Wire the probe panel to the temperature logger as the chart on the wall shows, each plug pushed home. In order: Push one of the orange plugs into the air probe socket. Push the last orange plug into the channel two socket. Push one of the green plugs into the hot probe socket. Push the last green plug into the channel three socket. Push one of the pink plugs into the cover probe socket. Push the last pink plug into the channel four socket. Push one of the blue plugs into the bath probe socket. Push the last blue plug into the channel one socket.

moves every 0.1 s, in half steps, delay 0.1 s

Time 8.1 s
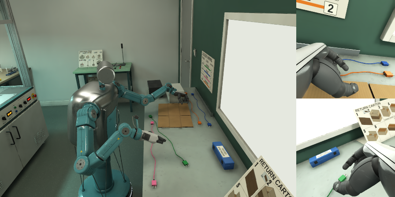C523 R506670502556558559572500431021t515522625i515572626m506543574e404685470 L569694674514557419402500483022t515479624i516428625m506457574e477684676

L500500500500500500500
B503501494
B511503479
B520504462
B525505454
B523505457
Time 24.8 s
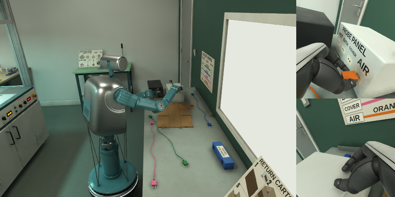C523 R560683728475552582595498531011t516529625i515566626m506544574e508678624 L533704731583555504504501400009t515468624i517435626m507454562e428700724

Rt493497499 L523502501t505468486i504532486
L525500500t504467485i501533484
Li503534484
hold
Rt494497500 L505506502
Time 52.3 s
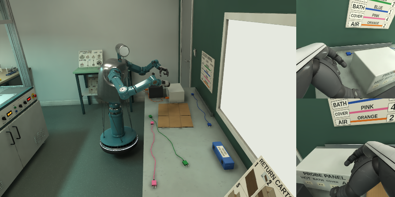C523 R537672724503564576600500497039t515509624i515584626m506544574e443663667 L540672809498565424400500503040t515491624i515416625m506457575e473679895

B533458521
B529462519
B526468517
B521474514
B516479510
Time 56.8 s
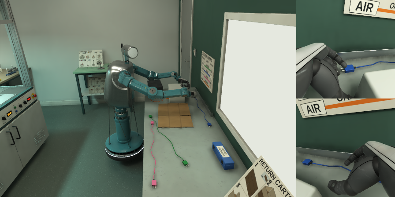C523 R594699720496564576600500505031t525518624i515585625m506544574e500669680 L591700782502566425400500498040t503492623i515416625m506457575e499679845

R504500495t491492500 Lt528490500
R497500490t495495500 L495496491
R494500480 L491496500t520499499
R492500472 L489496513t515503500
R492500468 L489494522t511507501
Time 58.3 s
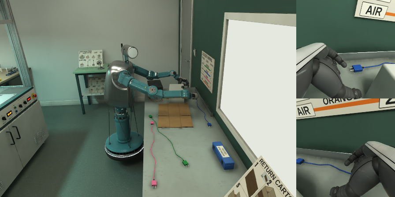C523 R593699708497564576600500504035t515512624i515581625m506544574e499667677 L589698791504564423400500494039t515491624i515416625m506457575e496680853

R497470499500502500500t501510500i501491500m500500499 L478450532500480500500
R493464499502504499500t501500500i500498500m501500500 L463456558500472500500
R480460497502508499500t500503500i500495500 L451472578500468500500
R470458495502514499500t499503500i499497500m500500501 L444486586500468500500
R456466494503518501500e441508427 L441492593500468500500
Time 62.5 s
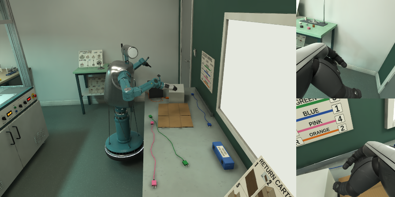C523 R547671702544557569584500446022t515521624i515573626m506544574e449652634 L494678953566564540552500414039t515491624i515416625m506457575e416683889

B499476489
B499469486
B499463483
B499458480
B499452478
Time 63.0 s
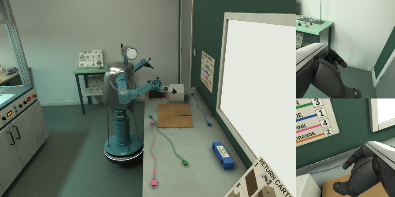C523 R543671678548557567581500442022t515521624i515573626m506544574e440652614 L503678932568564536547500412039t515491624i515416625m506457575e422683870

B499447475
B498443473
B497440471
B497436470
B498433469
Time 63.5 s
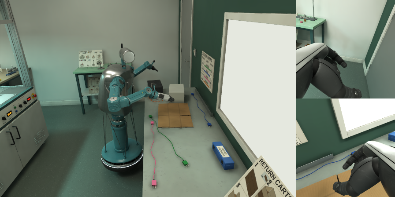C523 R529671629555557561574500433022t515521624i515573626m506544574e421652579 L518678885571564528537500407039t515491624i515416625m506457575e431683836

B498431468
B497430467
B497430467
B497430467
B497431467
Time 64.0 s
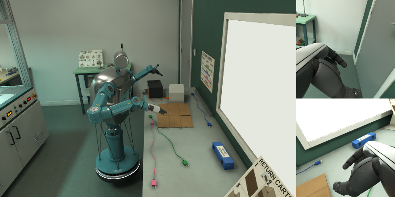C523 R510671581562557554566500425022t515521624i515573626m506544574e395652541 L529678837574564520526500403039t515491624i515416625m506457575e436683794

B497432468
B498434469
B498437471
B498441472
B498445474
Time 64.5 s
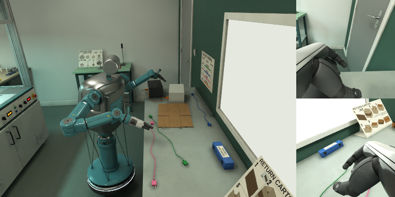C523 R485671533568557546556500417022t515521624i515573626m506544574e365652508 L534678785576564511514500401039t515491624i515416625m506457575e437683755

B498450476
R501500502 B498455479
B499460481
B499466484
B500472487
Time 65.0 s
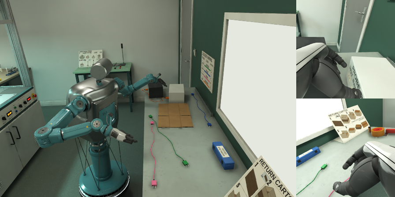C523 R463671502572557540549500413022t515521624i515573626m506544574e343652488 L533678749577564504506500400039t515491624i515416625m506457575e434683729

B500478490
B500485493
B500493496
hold
hold
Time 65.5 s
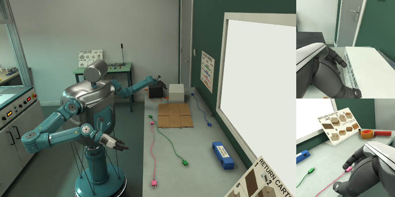C523 R455671492573557538546500411022t515521624i515573626m506544574e337652483 L532678737577564502503500400039t515491624i515416625m506457575e433683721

hold
hold
hold
hold
L503516510
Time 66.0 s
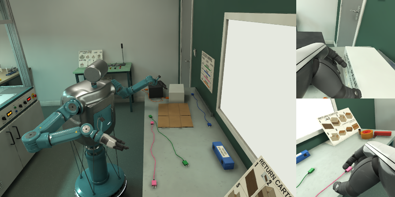C523 R455671492573557538546500411022t515521624i515573626m506544574e337652483 L533678737577564502503500400039t515491624i515416625m506457575e433683721

L506534520
L509552529
L509560534
L507564535e484512495
L509562529
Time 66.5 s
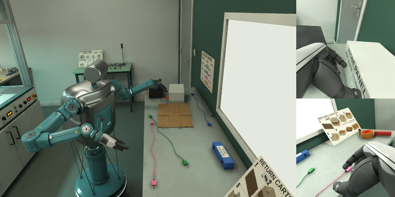C523 R455671492573557538546500411022t515521624i515573626m506544574e337652483 L535691744577564502503500400039t515491624i515416625m506457575e430687719

L517544518
L526524506
L530508500
L530504497
L543504495t507500501
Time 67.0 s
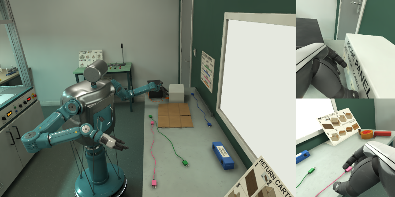C523 R455671492573557538547500411022t515521624i515573626m506544574e337652483 L539697747577564501502500400039t506490623i515416625m506457575e433687718

L556506495t511500501
L564502493e554478499
L568498491t518499502i502500501
L570498492501500497500t519498502
L570498492t520498501i504502501
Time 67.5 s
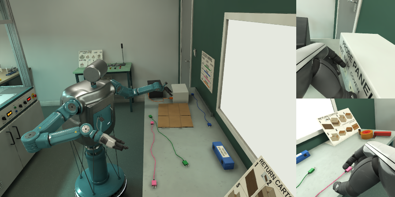C523 R455671492573557538546500411022t515521624i515573626m506544574e337652483 L551698746576565502503500400042t508492624i512414625m506457575e444683718

L568496491t519497501
L567496494t518497500i505503501
L567496494i505504501
L565496495t513496500i505503501e555472484
L562496494t509496500i505503501e553474481
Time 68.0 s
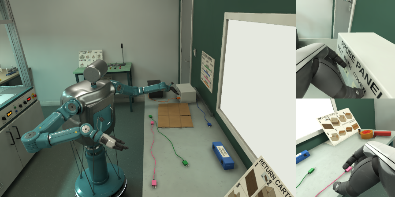C523 R455671492573557538546500411022t515521624i515573626m506544574e337652483 L565698745576565502503500400040t520491625i514415625m506457575e457677715

L556496495e549480476
L549496494t506497500
L543496495t504497500
Lt503498500i505502501
Li505503500
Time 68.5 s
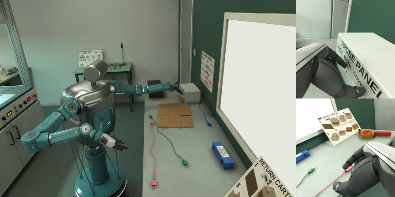C523 R455671492573557538546500411022t515521624i515573626m506544574e337652483 L573698745576565503503500400038t521489625i515415626m506457575e465674710

Lt501499500i505503500
L512498496t500500499
L509498495t497498500i502504500
L490492494501506497500t495493500i500508500
L469486485502510499500t495494500i500509500
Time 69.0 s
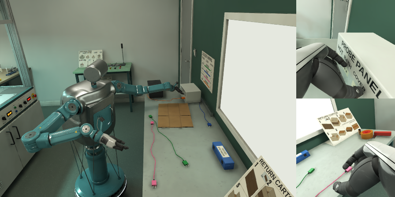C523 R455671492573557538546500411022t515521624i515573626m506544574e337652483 L573698744577564502502500400035t519487625i516418625m506457575e464674711

L456488460501514502500t498487499i500512499m500500498
L459488431500518500500t501474494i502524495m500500497e450516525
L471494407501520502500t499501500i499501500m499500500e464516513
L480498395501520502500t499504501i499496501m500500501e481516503
L487500391499520503500e492514498
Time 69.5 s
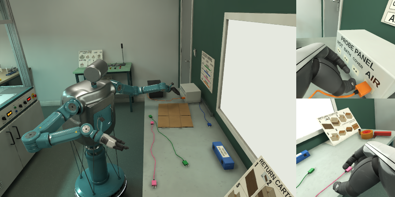C523 R455671492573557538546500411022t515521624i515573626m506544574e337652483 L564695725576565491487501401017t516476624i516430625m506457574e454678716

L487502391499522503500e497512495
L488500388501522502500e501508493
L487500391501522502500e506508490
L488500393499522503500e511508487
L487500391499520503500e515508485
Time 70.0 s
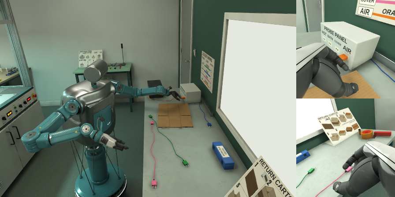C523 R455671492573557538546500411022t515521624i515573626m506544574e337652483 L560695695571566477469501405021t515478624i515427625m506457574e455681714

L487500391501520502500e520506482
L488500393501522502500e523508479
L488500393499522503500e523514472
L490500392498520501500e527516465
L490500392500520500500
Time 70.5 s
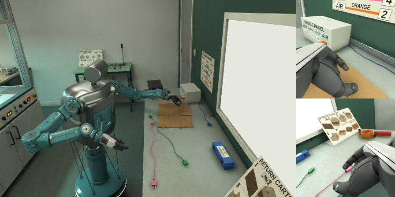C523 R455671492573557538546500411022t515521624i515573626m506544574e337652483 L557695666565567465452501412021t515478624i515427625m506457574e461684707

L488500393501522502500
L487498391501522502500
L488500393501520502500e529518448
L490500392499520503500e528514446
L488500393499522503500
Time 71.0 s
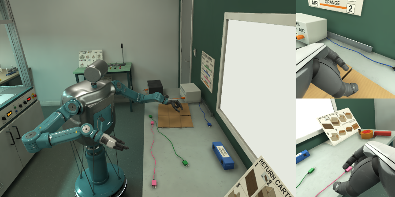C523 R455671492573557538546500411022t515521624i515573626m506544574e337652483 L554695636556569454436501423021t515478624i515427625m506457574e469689693

L488500393500522500500
L488500393500520500500
L490500392501520502500e523508433
L490500392501520502500e523502433
L490498392501520502500e519500433
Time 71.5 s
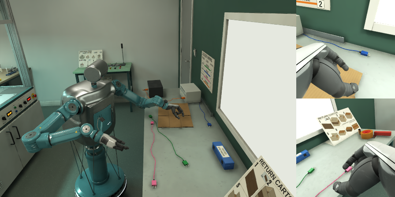C523 R455671492573557538546500411022t515521624i515573626m506544574e337652483 L550695607546570445423501436021t515478624i515427625m506457574e475692675

L488498393498520501500e515498431
L488500397498520501500
L490500405501518502500
L492500425501514502500
L494500446500510500500
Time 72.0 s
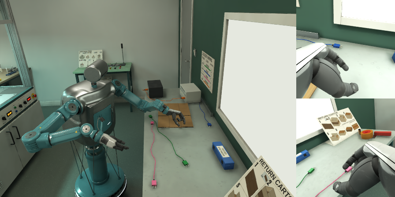C523 R455671492573557538546500411022t515521624i515573626m506544574e337652483 L547695580535571439413500450021t515478624i515427625m506457574e478691657

L498500474
hold
hold
L500500500500502500500
hold
B502497495
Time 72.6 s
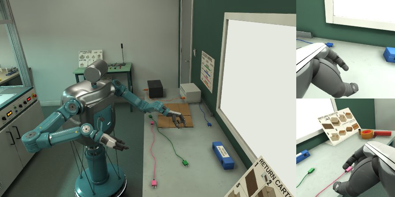C523 R455671492573557538546500411022t515521624i515573626m506544574e337652483 L547695577534571438412500453021t515478624i515427625m506457574e478691655

B509486481
L499500498 B517473463
L498500492 B523463451
B524461449
B520468458
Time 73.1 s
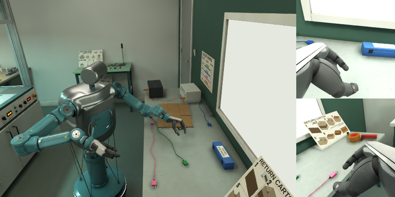C523 R440671467577557529535500406022t515521624i515573626m506544574e319652471 L541695541526571434407500464021t515478624i515427625m506457574e482691622

B512481474
hold
hold
hold
hold
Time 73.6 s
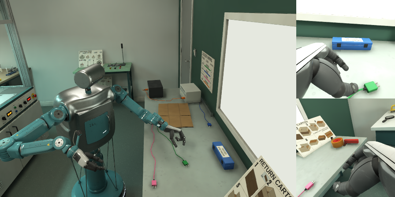C523 R430671456578557524529500404022t515521624i515573626m506544574e312652468 L536695522522571433405500470021t515478624i515427625m506457574e483691612

hold
hold
hold
hold
L502510487
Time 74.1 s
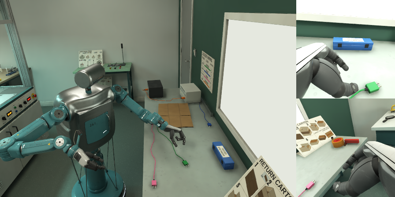C523 R430671455579557524529500404022t515521624i515573626m506544574e312652468 L536695522522571433405500470021t515478624i515427625m506457574e483691612

L506520474
L511530460
L511536453500498500500
L513544448
L515546447
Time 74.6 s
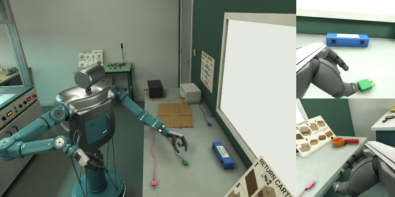C523 R430671455578557524529500404022t515521624i515573626m506544574e312652468 L539704511522571433405500469021t515478624i515427625m506457574e480690602

L512546455
L509544466
L506538477
L504528486
L502514495
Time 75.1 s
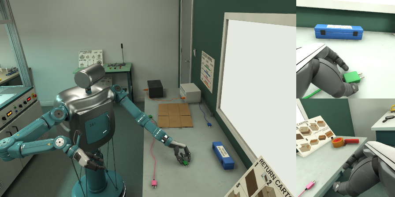C523 R430671455579557524529500404022t515521624i515573626m506544574e312652468 L541714503522571433405500469021t516478624i515427625m506457574e477689594

hold
Lt498500500
L500506500
Rt500503501i500496500 Lt498497500i499502500
Rt500505501i500494500 Lt499495500i500504500
Rt500505500
Rt500504499i500495499 Lt499495500i500505500
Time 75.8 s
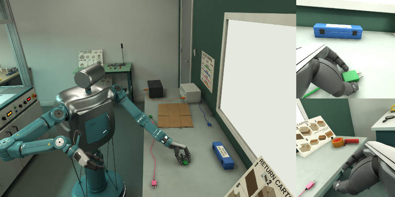C523 R430671455579557524529500404016t515525625i515568626m506544574e312652468 L541714503522571433405500469018t517476625i516429625m507457574e477689594

Rt501510497i501490497m500500498 Lt499495500i500505500
Rt500501500i500499500m500499500 Lt498495500
Rm500500501 Lt498495500i499505500
Rm500500501 Lt498495500i499506500
Lt498495500i500506500
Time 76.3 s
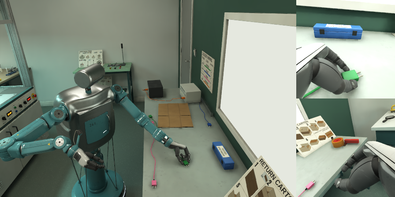C523 R430671455579557524529500404011t515528624i516566625m506543574e312652468 L541714503522570433405501469011t516471625i515433626m507457574e477689594

Lt499493498i501508498
Lt501480493i503520493m500500498
Lt502469486i505530486m500500497
R504500500 L501506502t503465484i506533485m500500497
R521498505500498500500 L500496504m500500497
R540496511 L499482507i505533485m500500497
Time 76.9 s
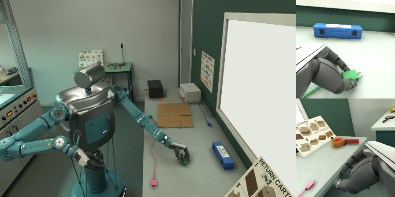C523 R431671455578557524530500404012t515528624i515566626m506543574e314654467 L541714503522571433405500469008t517469624i516436625m507457571e477689594

R564494518502496499500 L496468509500498500500t502469487i506530487m500500497e511496512
R580492523501494497500 L490458512t501476491i504524491m500500497e512496514
R593492525499492498500 L483452516500498500500t500483495i503517495m500500497e509498513
R597490525499492498500 L477446517500496500500t500484495i503516495m500500497
R600488526501492497500 L468446517500496500500t500482494i503518494m500500497
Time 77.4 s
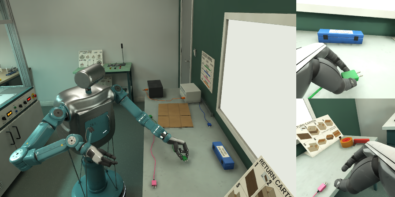C523 R451669461578556529535500406012t515528624i515566626m506543574e339669463 L538704506523571433406501467008t516469625i515435626m507456566e479689597

R600490526501492497500 L462446514500496500500t501478492i503521492m500500497
R600490526499492498500e603508506 L457448514500494500500t502475490i504525490m500499498
R600490526499494498500e599500511 L456448515500494500500t502472489i505528489
R600490526501494497500 L456450515501494502500t503469487i506531487
R598490527501494497500 L457450514501494502500t503466484i506533484
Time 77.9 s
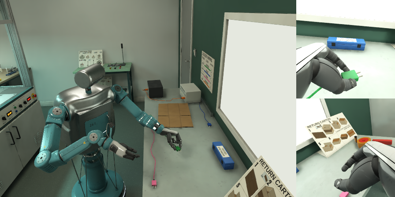C523 R478666469576555535542500409012t515528624i515566626m506543574e367671466 L528689510527570434407501463008t516469624i516435626m507456563e479689597

R599490524501492497500 L459450513500494500500e502488487
R599490524501492497500 L461452512500496500500
R592490524501494497500 L467458511500496500500
R584492521501496497500 L471466509500496500500
R567494514501496497500 L476474506t503469487i505531486m500499499
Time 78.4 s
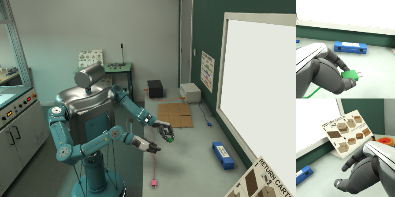C523 R504664476574554541549500413012t515528624i515566626m506543574e390666475 L518677514530570436409500458008t516468624i516435625m507455563e479686593

R547496511 L484480504501498502500t502477491i503524491
R524498503 L492488502t501484495i502517495
hold
hold
R499500498500500500500 Li503517495
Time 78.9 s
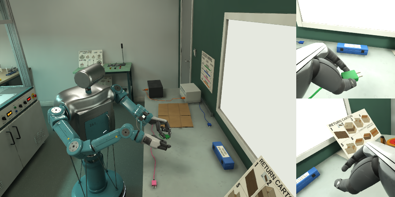C523 R512663478573553542550500413012t515528624i515566626m506543574e396664478 L515674515530571436410500457009t516469624i515435626m507454562e479685592

hold
hold
hold
B501502504
B502505512
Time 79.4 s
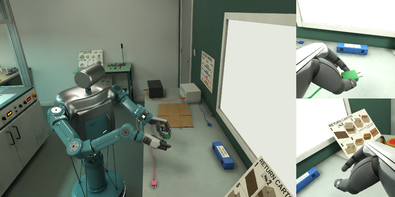C523 R513663479573553543551500414012t515528624i515566626m506543574e397664478 L516674516531571436410500456010t516469624i515435626m507454562e479685592

B504508520
B506512528
B508515536
B509518544
B510521550
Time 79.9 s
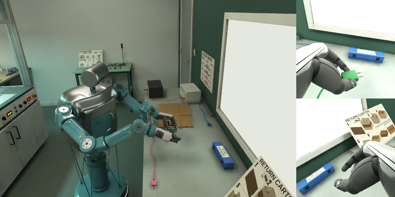C523 R536663504567553553562500422012t515528624i515566626m506543574e418664486 L533674540539571441417500445010t516469624i515435626m507454562e486685609

B511524556
B512526562
B513528567
Lt502483495 B513529571
B514531574
